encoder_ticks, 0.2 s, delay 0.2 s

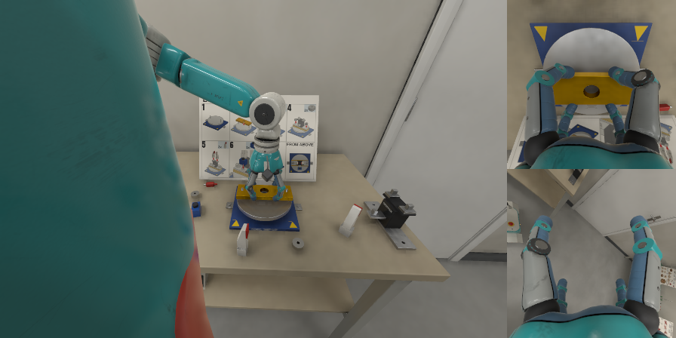R joints 1 63 43 134 -78 90 -101, 329 -370 432, 57 50 -66, 73 -67 13, 126, tips 0 -73 123, 72 0 123, 0 72 123, -72 0 123. L joints 28 72 -56 114 -114 71 -119, 330 375 65, -2 -2 -100, -98 -22 2, 69, tips 0 40 122, 40 0 123, 0 -42 123, -42 0 123. Torso joints 605. Base. Head 60 33. Camera 121 77 369, 42 72 -54, 86 -51 0
2063,2770,2534,3578,1157,3075,896,126,0,-73,123,72,0,123,0,72,123,-72,0,123,2365,2869,1407,3349,745,2852,689,69,0,40,122,40,0,123,0,-42,123,-42,0,123,605,0,0,2048,2726,2422

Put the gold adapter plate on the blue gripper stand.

2062,2770,2534,3578,1157,3075,896,126,0,-73,123,72,0,123,0,72,123,-72,0,123,2359,2859,1401,3336,734,2843,685,54,0,7,109,-4,2,101,-4,4,101,5,2,100,605,0,0,2048,2724,2422
